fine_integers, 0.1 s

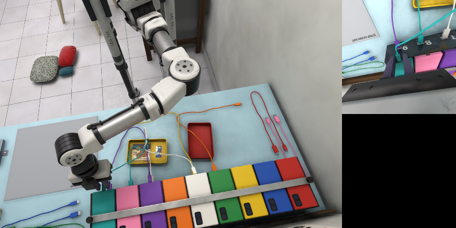R 774 -312 113, 28 -5 -96, 17 98 0, 20. Base. Camera 928 -93 795, -43 11 -90, 33 94 -5
77372,-31185,11344,2486,28461,-310,2048,0,0,0

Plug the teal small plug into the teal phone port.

77362,-31162,11336,2486,28456,-304,2394,18,-4,2
